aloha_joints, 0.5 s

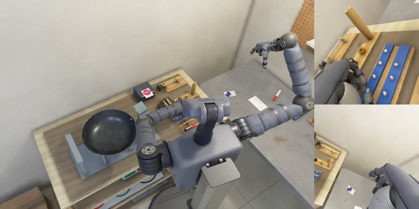R joints 13 100 37 97 101 -102 13, 374 -483 561, 0 0 -100, 100 0 0, 72, tips 15 -12 123, 15 106 124, 6 44 74, -10 40 66, -21 39 59. L joints 62 -7 -93 65 30 -59 65, 541 -181 34, 0 0 -100, -92 40 -1, 9, tips 17 -30 107, 18 -64 108, 7 -43 75, -10 -40 66, -21 -39 60. Torso joints 730. Base. Camera -411 393 1478, 58 -23 -78, -35 -94 2
[1.083, -0.127, -1.631, 1.131, 0.532, -1.024, 1.134, 0.09, 0.017, -0.030, 0.107, 0.018, -0.064, 0.108, 0.007, -0.043, 0.075, -0.010, -0.040, 0.066, -0.021, -0.039, 0.060, 0.231, 1.751, 0.647, 1.689, 1.765, -1.772, 0.229, 0.75, 0.015, -0.012, 0.123, 0.015, 0.106, 0.124, 0.006, 0.044, 0.074, -0.010, 0.040, 0.066, -0.021, 0.039, 0.059, 0.730, 0.000, 0.000, 0.000]

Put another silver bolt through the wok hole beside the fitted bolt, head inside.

[1.079, -0.129, -1.633, 1.123, 0.530, -1.018, 1.131, 0.02, 0.017, -0.035, 0.107, 0.019, -0.059, 0.108, 0.007, -0.044, 0.074, -0.010, -0.040, 0.066, -0.021, -0.039, 0.060, 0.231, 1.751, 0.647, 1.689, 1.765, -1.772, 0.229, 0.74, 0.015, -0.012, 0.123, 0.016, 0.106, 0.124, 0.006, 0.044, 0.074, -0.010, 0.040, 0.067, -0.021, 0.039, 0.059, 0.730, 0.000, 0.000, 0.000]
